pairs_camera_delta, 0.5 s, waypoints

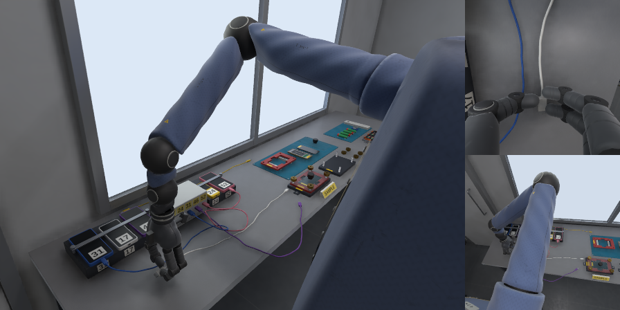R -197 328 853, -8 91 41, 74 32 -59, 6, tips 0 -17 158, 15 8 161, -15 16 160. Base. Camera 707, 4 -90 -44

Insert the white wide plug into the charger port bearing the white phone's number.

position x=+2 y=-65 z=+1 rotation rx=-2.3 ry=+15.3 rz=+6.6 grip=-6 thumb thumb_x=+0 thumb_y=+4 thumb_z=-2 index index_x=+0 index_y=-5 index_z=-3 middle middle_x=+0 middle_y=-4 middle_z=-2 | base forward=+0 left=+0 turn_left=+0.0
